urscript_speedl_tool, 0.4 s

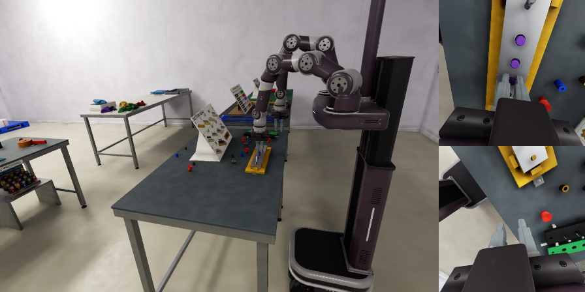R 347 447 1361, 0 100 0, -79 0 61, 25. L 199 521 1209, 0 100 0, -95 0 30, 12. Base. Camera 569, -3 36 93, 100 7 0

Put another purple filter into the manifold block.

speedl(in_tool([0.000, 0.000, 0.000, 0.00, 0.00, 0.00]), a=5) # right
rq_move(187) # right
speedl(in_tool([-0.001, 0.000, 0.000, 0.00, 0.00, 0.00]), a=5) # left
rq_move(187) # left
set_base([0.000, 0.000, 0.000])
